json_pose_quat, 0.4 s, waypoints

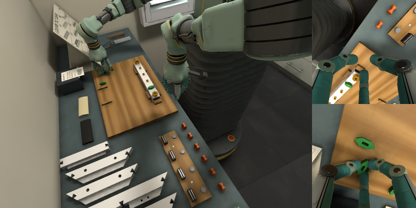R 574 -266 795, 0 0 -100, 16 99 0, 16, tips 0 -15 147, 14 8 147, -14 8 147. L 349 161 904, 0 0 -100, 39 92 0, 26, tips 0 21 147, 18 -11 147, -18 -11 146. Base. Camera 558 547 1368, -20 -61 -77, -91 40 -8
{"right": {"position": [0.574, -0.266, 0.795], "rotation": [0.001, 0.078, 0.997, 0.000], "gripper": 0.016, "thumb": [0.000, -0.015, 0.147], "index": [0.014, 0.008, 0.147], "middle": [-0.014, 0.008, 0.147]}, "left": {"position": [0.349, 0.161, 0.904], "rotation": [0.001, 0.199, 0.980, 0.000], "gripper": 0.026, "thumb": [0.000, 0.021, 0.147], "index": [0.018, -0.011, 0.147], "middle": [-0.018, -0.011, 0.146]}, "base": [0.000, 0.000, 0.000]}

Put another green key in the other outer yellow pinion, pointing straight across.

{"right": {"position": [0.570, -0.263, 0.811], "rotation": [0.000, 0.075, 0.997, -0.003], "gripper": 0.001, "thumb": [0.000, -0.011, 0.145], "index": [0.009, 0.005, 0.144], "middle": [-0.009, 0.004, 0.144]}, "left": {"rotation": [0.000, 0.198, 0.980, 0.001], "index": [0.017, -0.010, 0.147], "middle": [-0.017, -0.010, 0.147]}, "base": [0.000, 0.000, 0.001]}
